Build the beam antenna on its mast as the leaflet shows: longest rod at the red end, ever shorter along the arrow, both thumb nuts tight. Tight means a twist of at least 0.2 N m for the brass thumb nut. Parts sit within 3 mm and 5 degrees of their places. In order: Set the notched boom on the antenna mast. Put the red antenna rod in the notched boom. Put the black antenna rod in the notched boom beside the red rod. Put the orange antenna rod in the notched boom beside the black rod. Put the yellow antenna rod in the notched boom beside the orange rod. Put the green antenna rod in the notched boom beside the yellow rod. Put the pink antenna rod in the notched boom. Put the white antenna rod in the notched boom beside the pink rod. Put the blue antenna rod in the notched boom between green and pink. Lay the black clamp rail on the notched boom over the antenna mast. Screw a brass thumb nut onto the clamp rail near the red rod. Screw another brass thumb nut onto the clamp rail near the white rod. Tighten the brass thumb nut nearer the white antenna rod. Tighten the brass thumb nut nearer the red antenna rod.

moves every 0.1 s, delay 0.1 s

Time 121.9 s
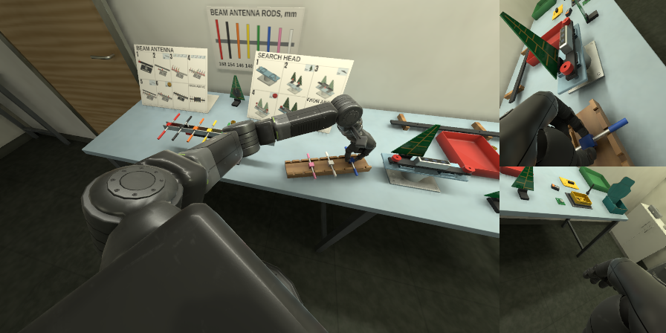C552 R633570191500600501592500539096t515488623i521606624m504606625r487607622l472604602e562526119 L588615350500600500400500499005t515468625i515439625m507456567r490460559l479460553e488581342 E545550

L474448506500502499500t501493498i501506498m500500497l500499498
L464454508499503498500m500500497r499499499
L464467508t499503503i499497503m499501509r500501509l500502508
L476483505499502499500t499502502
Lt500500502i500500502
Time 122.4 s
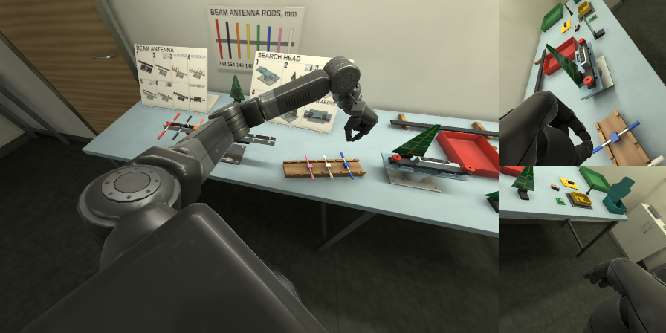C552 R633570191500600501592500539096t515488623i521606624m504606625r487607622l472604602e562526119 L577592353503600500400503502000t515459623i517447624m507457566r490459559l478460553e479572349 E545550

Lt500496500i500505500m500499503
Lt501494498i501507498m500499500l501500500
L501502500500500500500t501494497i501507497m500500499r500500499l501500499
L504509499500500498500t500500499i500501499
L509519498501499497500t500508500i499492500m500500501r499500500
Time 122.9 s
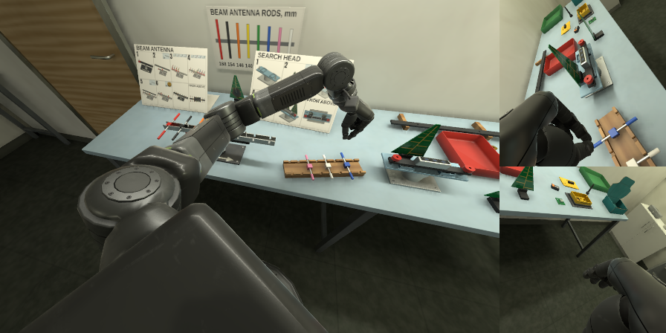C552 R633570191500600501592500539096t515488623i521606624m504606625r487607622l472604602e562526119 L575591353503600500400503503000t515459624i516448625m506456573r490460566l479461559e477572349 E545550

L515529497501498496500t500512501i499488500l500500501
L520535496501498495500r500500501
L521538495501498494500i499494500
L519537495501499494500t500502500
L514533497501499496500
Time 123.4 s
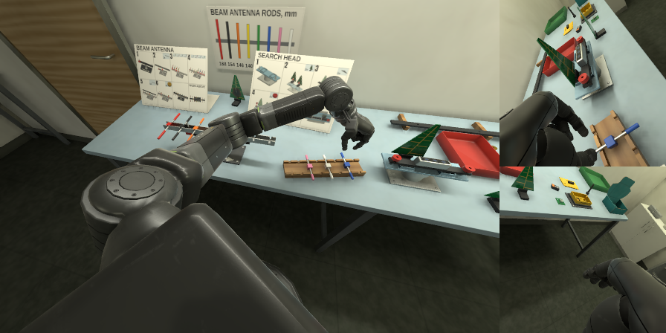C552 R633570191500600501592500539096t515488623i521606624m504606625r487607622l472604602e562526119 L582604351509600501400509501009t515470625i516436625m506456574r490460566l479461560e479580346 E545550

L509529498501499497500
L504523500
L501517500
L500509501
hold
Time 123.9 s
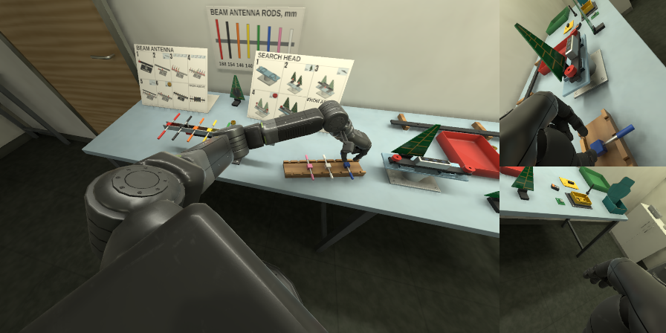C552 R633570191500600501592500539096t515488623i521606624m504606625r487607622l472604602e562526119 L587617350514599502401514500010t515471625i515436625m506456575r490460566l479461560e480586343 E545550

L499500501
hold
hold
L500504501
L500510501
L501514501499499499500
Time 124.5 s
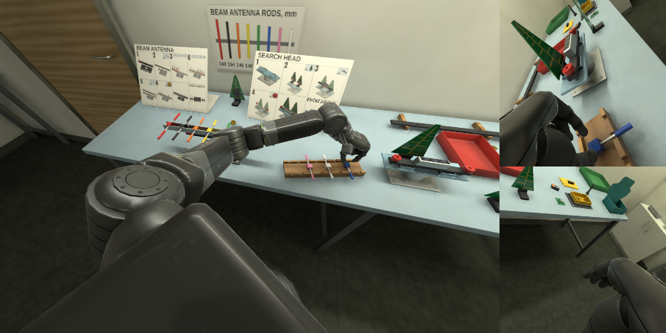C552 R633570191500600501592500539096t515488623i521606624m504606625r487607622l472604602e562526119 L587619350514599502401514500010t515471625i515436625m506456575r490460566l479461560e480587343 E545550

L501514501
L501509501
hold
hold
Lt500498500
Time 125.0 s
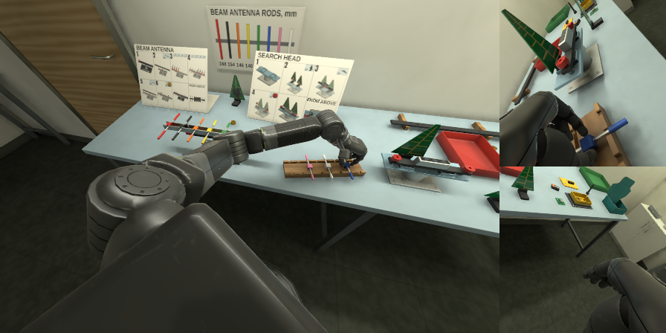C552 R633570191500600501592500539096t515488623i521606624m504606625r487607622l472604602e562526119 L587624350515599502401515499010t515471625i515436625m506456575r490460566l479461560e480589341 E545550

Lt500494500i500504500
L499500501
Lt500499499i500504500
Lt500496499
Lt501490497i501508497m500500498r500499498l500499498
Lt501485495i502513495m500500497r500500497l501500497
Lt501485495i502513495m500500497r500500497l501500497
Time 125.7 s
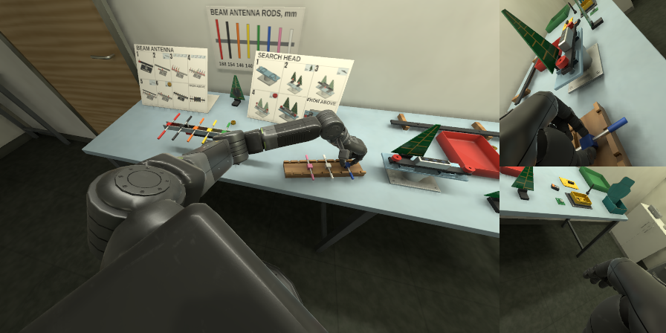C552 R633570191500600501592500539096t515488623i521606624m504606625r487607622l472604602e562526119 L587624351515599502401515499005t515467624i515439625m506456573r490460565l479461559e480590341 E545550

Lm500500497r500500497l501500497
L500499500500500503500m500500497r500500497
L501499501499500507500m500500497r500500497l500500498
L502499501498500510500m500500497r500500497l500500498
L502500501498500511500
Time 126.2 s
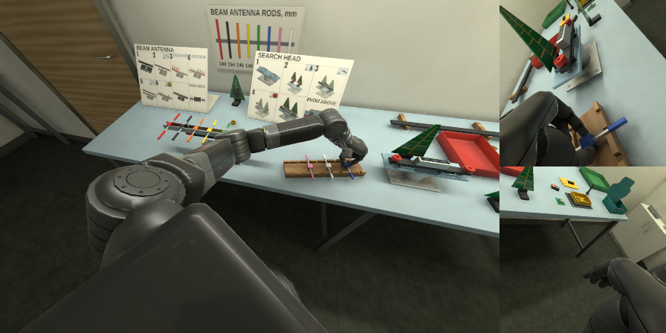C552 R633570191500600501592500539096t515488623i521606624m504606625r487607622l472604602e562526119 L587624350509600501400509499004t515467624i515439625m506456569r491460560l479461555e482588341 E545550

L501499501499500508500m500500497r500499497l500499498
hold
Lm500500497l500499498
Lm500500497r499499499
hold
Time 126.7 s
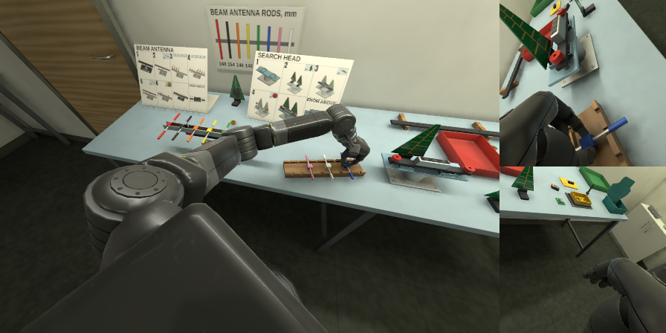C552 R633570191500600501592500539096t515488623i521606624m504606625r487607622l472604602e562526119 L588624351501600500400501499005t515468624i516440625m506456565r491459557l479460552e487585341 E545550

L500500500t502479493i503517494r499498500l500499500
Lt503469487i505526488
Lt504466485i506529486r500499500
Lm500499500
Lr500500499
L500499500500500503500l500500499
L500500499500500505500
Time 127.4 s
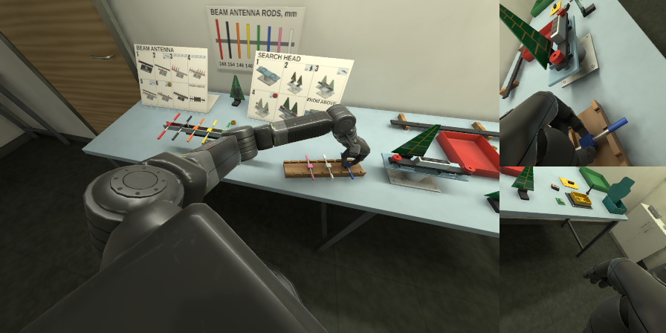C552 R633570191500600501592500539096t515488623i521606624m504606625r487607622l472604602e562526119 L588624350501600500400501499004t515467625i516440624m506455563r490457557l478458552e487585341 E545550

L501500499500500506500
L500500499499500505500
L500500499499500504500
L500500499500500503500
hold
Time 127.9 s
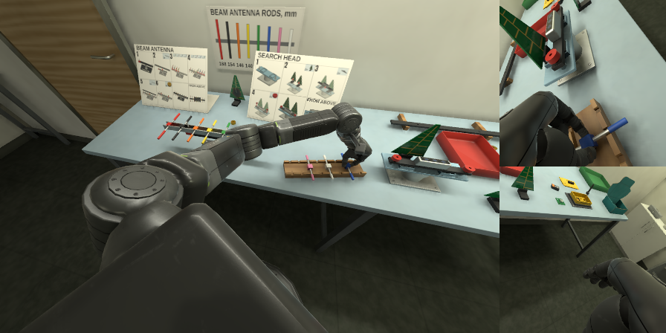C552 R633570191500600501592500539096t515488623i521606624m504606625r487607622l472604602e562526119 L588624350494600499400494499005t515467625i516441624m506455563r490458556l478458551e490583340 E545550

hold
L499500500500500502500t505463482i506530485r500499500
L500501500500500503500t505461480i506531484
L500502499500500504500i506532483
L500503499
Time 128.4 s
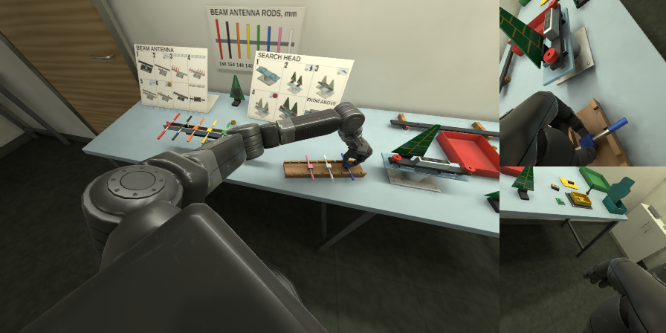C552 R633570191500600501592500539096t515488623i521606624m504606625r487607622l472604602e562526119 L588624350491600500400491499005t515467625i516441624m506455563r490457556l478458551e492583340 E545550

L499504499499500503500
L499504499499500504500
hold
L499504499
hold
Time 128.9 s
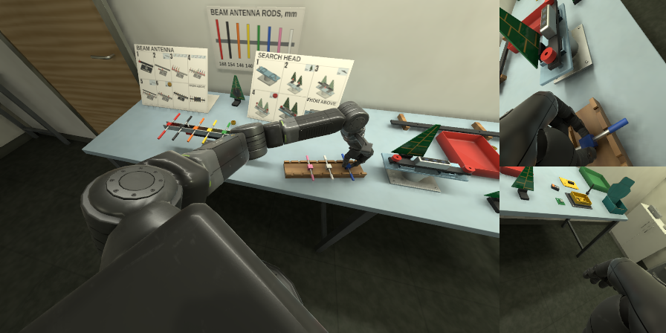C552 R633570191500600501592500539096t515488623i521606624m504606625r487607622l472604602e562526119 L588624349488599499401488498005t515468625i517441624m506455563r490457556l478458551e494582340 E545550

hold
L499505500500500503500t506458477i506533482
L500505500500500506500t507457476
L500505500500500508500
L500505500500501508500
L499506500500500508500
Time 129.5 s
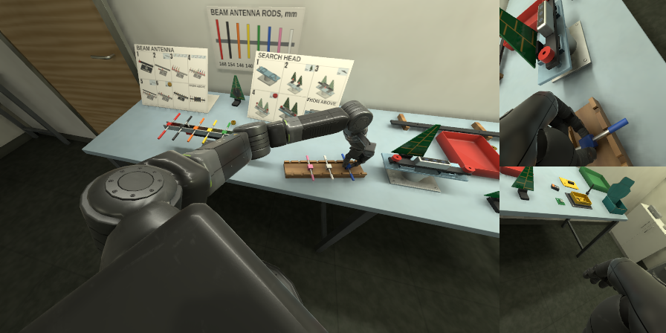C552 R633570191500600501592500539096t515488623i521606624m504606625r487607622l472604602e562526119 L589624349483599500401483498005t515468625i516442624m506455563r490457556l478458551e497580339 E545550

L499506500500500507500
hold
hold
hold
L499503500t503476491i503517493
L500500500t500501500i500501500
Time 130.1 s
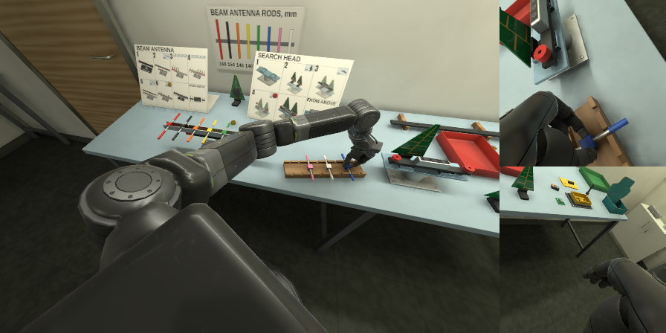C552 R633570191500600501592500539096t515488623i521606624m504606625r487607622l472604602e562526119 L589624349477597500403477498005t515469625i516442623m506455563r490457556l478458551e501578338 E545550

Li500499500
L499500501500500502500t500500499i500498500
Lt500500499i500498500
L499497501t500501499i500498500
L499490501t500507499i499491501m500502503r500502503l500501503
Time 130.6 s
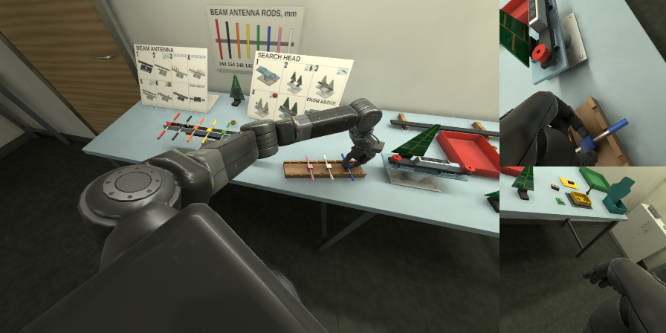C552 R633570191500600501592500539096t515488623i521606624m504606625r487607622l472604602e562526119 L588624349475597500403475498010t515472625i516439624m506455563r490457556l478458551e501577337 E545550

L499480501t500505500i499488502m500501503r500501503
L495470501500500499500t500502500i499492501m500502508r500502506l501502506e495487508
L489466500500500498500i499499500m500501507r500501504l501501503e488488512
L477471500500501496500t500498500i500503500m500500506e473496517
L466481500499501493500m500500502r500500502l500500502e459506519
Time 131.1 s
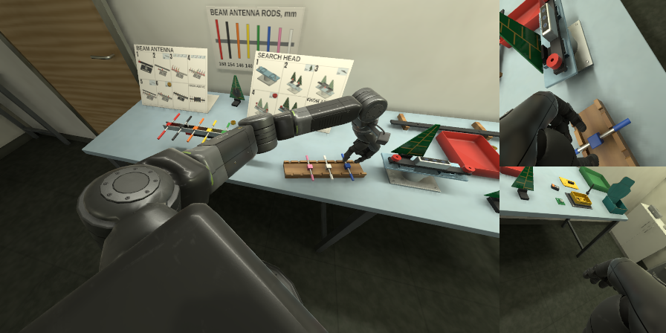C552 R633570191500600501592500539096t515488623i521606624m504606625r487607622l472604602e562526119 L587615349475597500403475498018t515477624i515429625m506457570r490459562l478461556e499574340 E545550

L456492501499501492500m500499502r500500502
L451496501499501490500r500500502
L450499500499501491500r500500502l501500502
L453500500500501491500
L458500500500501492500
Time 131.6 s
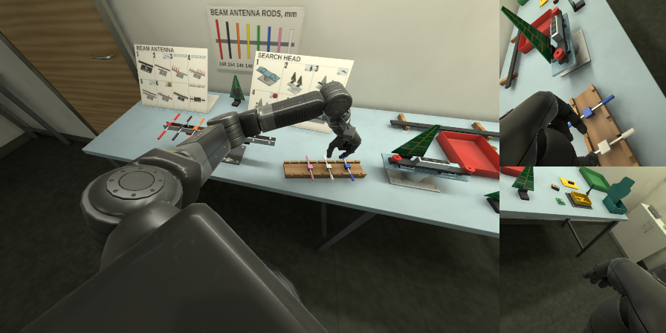C552 R633570191500600501592500539096t515488623i521606624m504606625r487607622l472604602e562526119 L569610349489599500401489500017t515475624i515431625m507456574r490459565l478461558e475579348 E545550

L464501500499501493500r500501501
L473506501499501495500
L481513501499500497500
L490517501
L495516501
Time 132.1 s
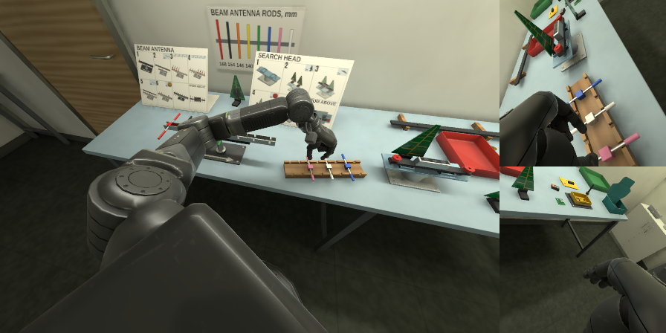C552 R634570191500600501592500539096t515488623i521606624m504606625r487607622l472604602e562526119 L554612349500600500400500501017t515475624i515431625m507456574r490460566l479461559e455582348 E545550

L499510501
L500505501
hold
hold
hold
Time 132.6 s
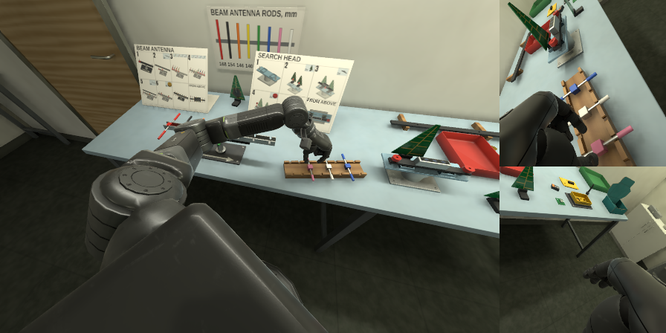C552 R634570191500600501592500539096t515488623i521606624m504606625r487607622l472604602e562526119 L553617349500600500400500501017t515475624i515431625m507456574r490460566l479461559e453584347 E545550

hold
hold
L501500501
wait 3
L498508501t500497500i500502500
L497515501t500496499i500504499
L497520501t501483496i502516496m500500498r500499498l500500498
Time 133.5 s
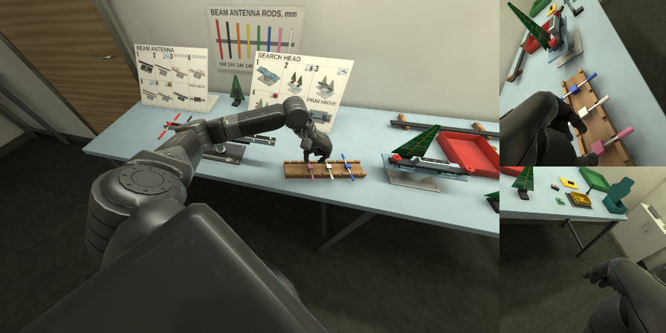C552 R634570191500600501592500539096t515488623i521606624m504606625r487607622l472604602e562526119 L553617349500600500400500501016t515475624i515431625m507456574r490460566l479461559e453584347 E545550

L499518500t500498500i500503500m500500501r500499500l500501500
L500512500t501491498i501508498m500500499r500500499l500500499
L500506500500501500500t502483494i502515494m500500497r500500497l500499498
Lt502487496i502512496l501499497
Lt501496499i501503499m500500497r500500497
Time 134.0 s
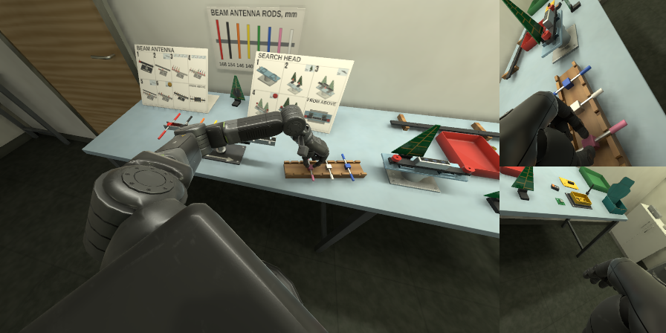C552 R634570191500600501592500539096t515488623i521606624m504606625r487607622l472604602e562526119 L553623349500600500400500501002t515466623i516441623m507456572r490460564l479461558e452586346 E545550

L499506501t500500501i500499501m500500497r500500497l501499498
L499503501t500501501i499498501m500500498r500500498l500500499
L499499501t500505502i499495502m500500501r500500501l500500501
L499494501t500509502i499491502r500501503l500502503
L499489501t500510502i499491502m500500502
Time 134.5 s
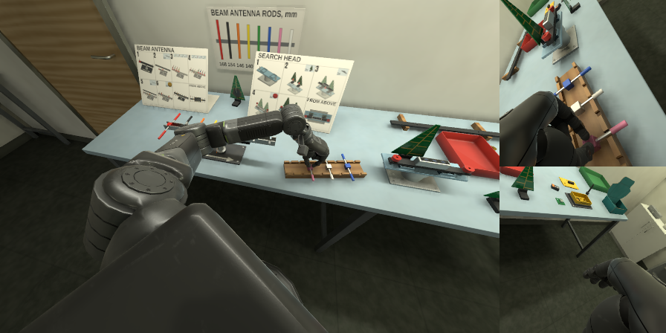C552 R634570191500600501592500539096t515488623i521606624m504606625r487607622l472604602e562526119 L553623349500600500400500502000t515462623i516443623m507456568r490460561l479460555e452586346 E545550

L500489501t499508501i499494501m499500502r500500502l500501502
L500493500t499504500m499500502r500500502l500500502
Lt500501500m500500502
Lm500500502r500500502
Lm500500502
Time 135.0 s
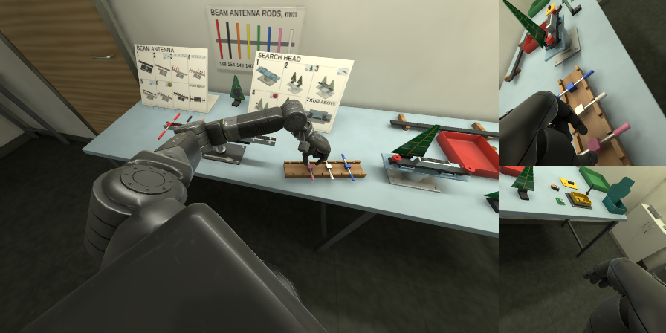C552 R634570191500600501592500539096t515488623i521606624m504606625r487607622l472604602e562526119 L552619349500600500400500502013t515473624i515434625m506456572r490460565l479462559e452585347 E545550

L500501501m500500502
L500505501
L500510501
L500513501
L500512501
L499508501
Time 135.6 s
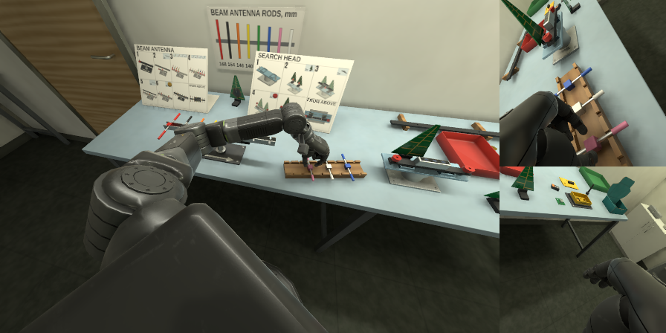C552 R634570191500600501592500539096t515488623i521606624m504606625r487607622l472604602e562526119 L552622349500600500400500502013t515473624i515433625m506456574r490460566l479461559e452586346 E545550

hold
hold
hold
Lt500497500i500503500
Lt500495500i500505500
Lt500495500i500505500
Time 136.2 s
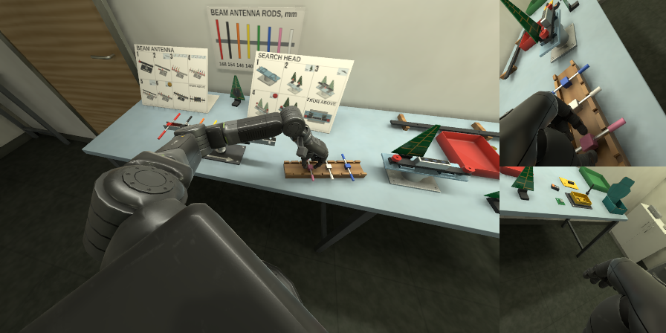C552 R634570191500600501592500539096t515488623i521606624m504606625r487607622l472604602e562526119 L552624349500600500400500502011t515471624i515435626m506456574r490460566l479461559e452586346 E545550

Lt500496500i501506500
Lt500501500i501504500
Lt500495498i501506498m500500499r500499499
Lt501489496i501510496m500500497r500500497l500499498
Lt502484495i502513495l501500497
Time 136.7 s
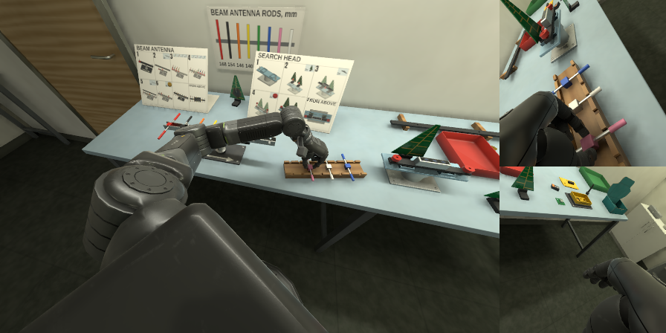C552 R634570191500600501592500539096t515488623i521606624m504606625r487607622l472604602e562526119 L552624349500600500400500502006t515469624i516439625m506456574r490460566l479461559e452586346 E545550

L500498500m500500497r500500497l501499497
L500490500t501486496m500500497r500500497l501499497
L500480501m500500497r500500497
L499468502m500500497r500500497l500500498
L496459502m500500497r500500497l500500498
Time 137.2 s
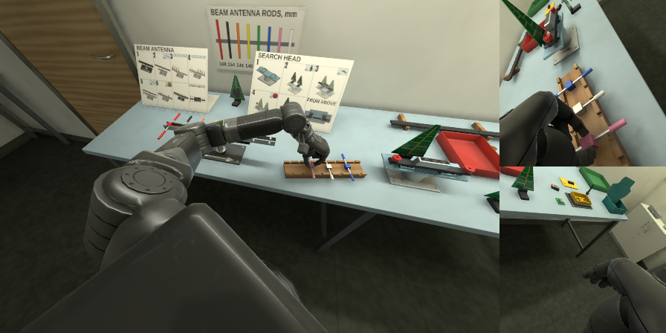C552 R634570191500600501592500539096t515488623i521606624m504606625r487607622l472604602e562526119 L552620349500600500400500502004t515467624i516440625m507456569r491460561l479460555e452585346 E545550

L490450504500501501500
L482447507500502502500m500500497r499499498l500499498
L471451512500504504500
L461457515500505505500t502487496m500500497r500499498
L451469519500507507500
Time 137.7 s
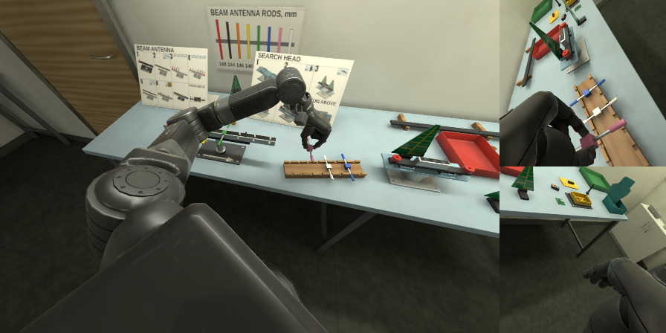C552 R634570191500600501592500539096t515488623i521606624m504606625r487607622l472604602e562526119 L544597352497600501400497505004t515467624i516440625m507456565r490459558l479459552e450576350 E545550

L446481521500507507500m500499498r500499499l500499499e465478499
L444491522500507507500
L445497521501507507500
L449500519501507507500r499498499
L454500517500506507500
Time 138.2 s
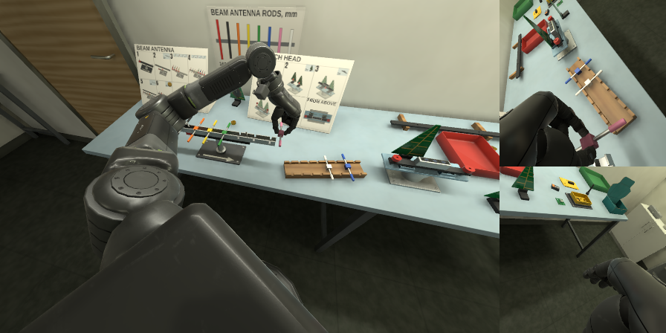C552 R634570191500600501592500539096t515488623i521606624m504606625r487607622l472604602e562526119 L519590361487599503402487516005t515467624i516440625m507455562r490458556l478458551e434567349 E545550

L460500515500505506500
L466501513500505505500
L473505512500504504500
L480510509500503503500
L488514505
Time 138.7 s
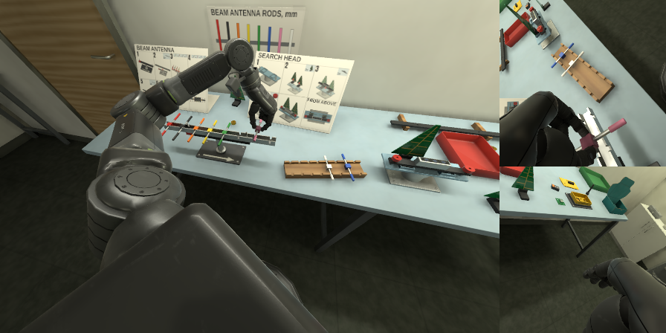C552 R634570191500600501592500539096t515488623i521606624m504606625r487607622l472604602e562526119 L502591367479598505405479523005t515467624i516440625m507455562r490457556l478458551e423562345 E545550

L495515502
L499511501
L501505501
hold
hold
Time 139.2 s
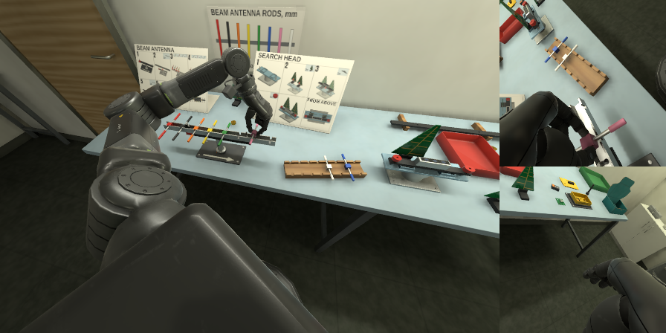C552 R634570191500600501592500539096t515488623i521606624m504606625r487607622l472604602e562526119 L499596368478598505406478524005t515467624i516440625m507455562r490457556l478458551e420562344 E545550

hold
hold
hold
L502500500
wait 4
L500501502500499500500
L501502502
L501504502
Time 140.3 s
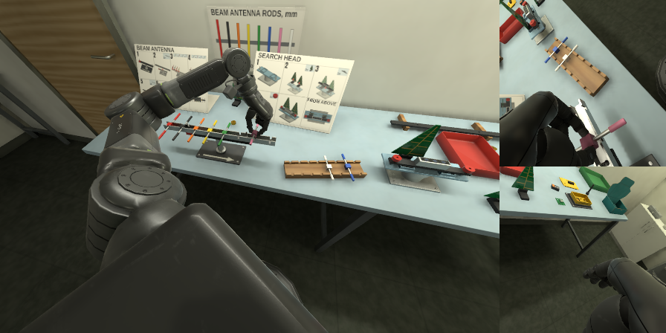C552 R634570191500600501592500539096t515488623i521606624m504606625r487607622l472604602e562526119 L500596368478598505405478524005t515467624i516440625m507455562r490457556l478458551e420562344 E545550

L501505501
L500506501
L500507501
L500507501
L501507501
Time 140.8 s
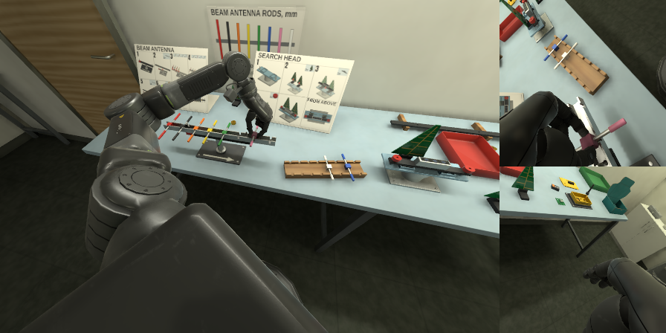C552 R634570191500600501592500539096t515488623i521606624m504606625r487607622l472604602e562526119 L500599368478598505405478523005t515467624i516440625m507455562r490457556l478458551e420562343 E545550

L501506501
L501506500
L500505500
hold
hold
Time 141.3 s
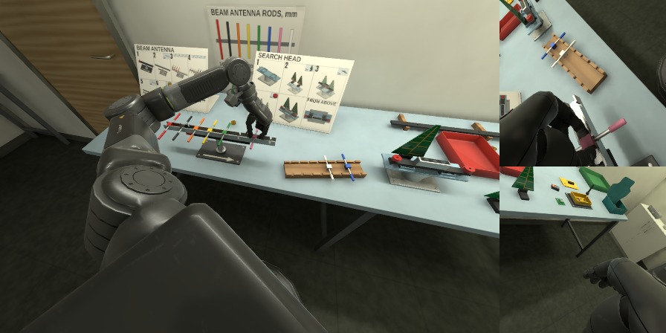C552 R634570191500600501592500539096t515488623i521606624m504606625r487607622l472604602e562526119 L500602368478598505405478523005t515467624i516440625m507455562r490457556l478458551e420563343 E545550

hold
Lt502491497i501509497
Lt500497499i500503499
Lt500501500i500499500
L502498501t500501500i500499500
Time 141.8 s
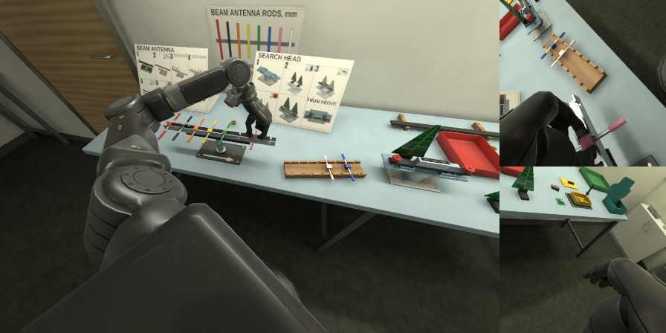C552 R634570191500600501592500539096t515488623i521606624m504606625r487607622l472604602e562526119 L499602368478598505405478523006t516468624i516439625m507455562r490457556l478458551e419563343 E545550

L503491501t500502500i500498500
L506483500t500502500i500498500
L510476498500499500500t500503500i500497500
L515474497m500500502r500501502l500501501
L523481495500498499500m500501506r500502506l501502505
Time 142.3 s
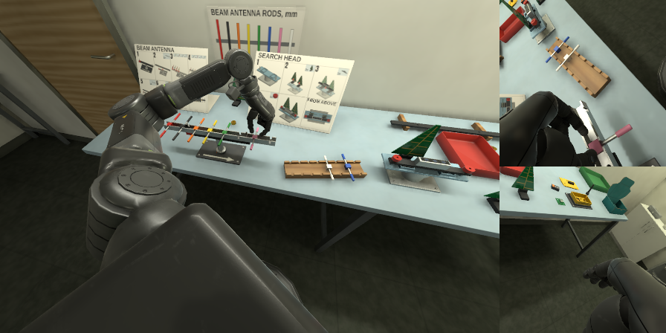C552 R634570191500600501592500539096t515488623i521606624m504606625r487607622l472604602e563526119 L502596368479598505405478523011t515471624i516435625m507455562r490457556l478458551e422563344 E545550

L531489493499497497500t500501500i500499500r500501504l500501503
L540497490499496496500m500503506r501503504l501501505e527507510
L547499488499496495500m500502504r501502504l500501504
L552500486500495495500m500501504
L556500485500495495500r500500502
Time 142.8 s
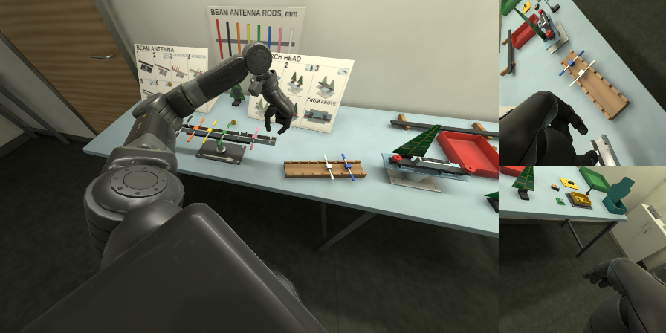C552 R634570191500600501592500539096t515488623i521606624m504606625r487607622l472604602e562526119 L519592363483599503403483518012t515473624i516434625m507458571r491461563l478461558e433566349 E545550

L557500485500495495500i499500500r499500502l501500501
L558499485499495494500m499499501r499499502
L557500485499494494500
L556502486500494494500m500499501r500499501
L555508485500494494500m500499501
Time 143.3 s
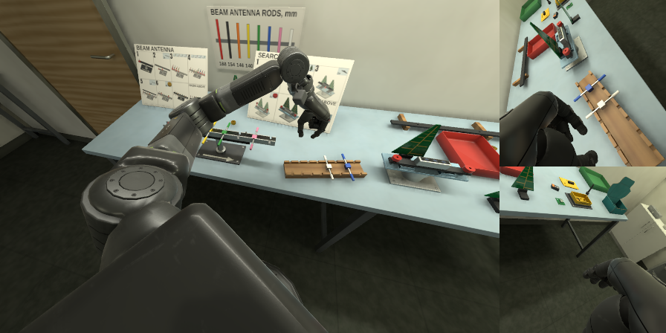C552 R633570191500600501592500539096t515488623i521606624m504606625r487607622l472604602e562526119 L545592356491600501401491509012t515473624i515433625m506457573r490460566l479461559e453571352 E545550

L553515486500495494500m500499501
L545525488500496495500
L535534491500497496500
L522538494500498497500
L513538497500498498500
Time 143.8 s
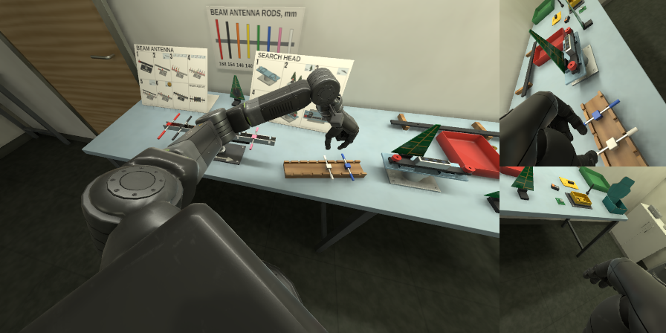C552 R633570191500600501592500539096t515488623i521606624m504606625r487607622l472604602e562526119 L567602350498600500400498502013t515473624i515433625m506456574r490460566l479461559e470577349 E545550

L506534499
L503530500
L500524500
L500518500e496505498
L499510501
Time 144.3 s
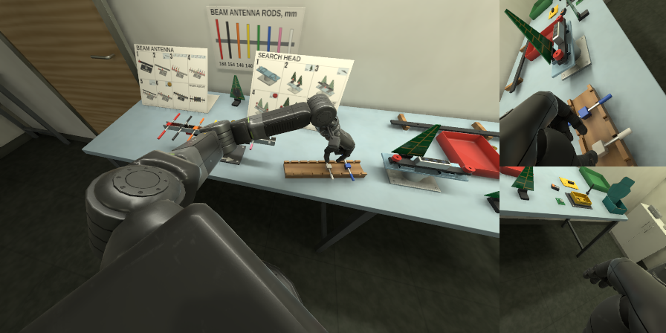C552 R633570191500600501592500539096t515488623i521606624m504606625r487607622l472604602e562526119 L570617349500600500400500501013t515473624i515433625m506456574r490460566l479461559e471584346 E545550

hold
hold
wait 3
L498499501
hold
hold
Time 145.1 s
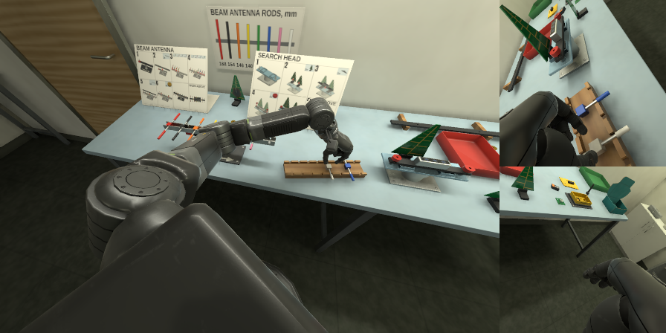C552 R633570191500600501592500539096t515488623i521606624m504606625r487607622l472604602e562526119 L570618349500600500400500501013t515473624i515433625m506456574r490460566l479461559e470585346 E545550

hold
L499506501
L499513501
L499517501
L500515500
L500509500
